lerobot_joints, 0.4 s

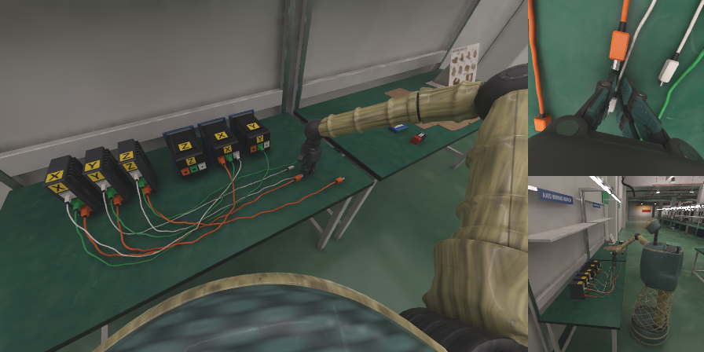R joints 113 44 42 101 -79 -58 119, 748 -308 18, 1 -3 -100, 95 31 0, 12. Torso joints 630. Base. Head -8 47. Camera 129 -11 678, 68 -9 -73, -14 -99 0
{"j1.pos": 113.3, "j2.pos": 44.4, "j3.pos": 41.6, "j4.pos": 101.1, "j5.pos": -79.3, "j6.pos": -57.6, "j7.pos": 118.6, "grip.pos": 11, "t1.pos": 629.7, "forward.pos": 0.0, "left.pos": 0.0, "turn_left.pos": 0.0, "pan.pos": -7.9, "tilt.pos": 46.9}

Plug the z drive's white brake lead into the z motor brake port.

{"j1.pos": 115.8, "j2.pos": 44.0, "j3.pos": 42.2, "j4.pos": 102.7, "j5.pos": -77.9, "j6.pos": -59.4, "j7.pos": 118.2, "grip.pos": 0, "t1.pos": 629.8, "forward.pos": 0.0, "left.pos": 0.0, "turn_left.pos": 0.0, "pan.pos": -7.9, "tilt.pos": 46.9}
